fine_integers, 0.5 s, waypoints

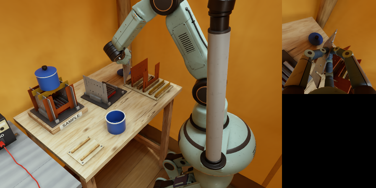R 453 -213 162, 18 -80 -57, -97 -24 3, 0, tips 0 -8 146, 5 4 145, -5 4 146. Base. Camera -66 743 730, 33 -73 -60, -91 -41 0
45319,-21286,16201,18682,-14425,9471,0,0,-835,14599,524,444,14494,-465,426,14579,0,0,0

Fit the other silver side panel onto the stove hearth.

47681,-16918,16103,23426,-9122,12138,3337,0,1903,12663,-2348,-1368,11783,2520,-1471,11598,-1,8,-1
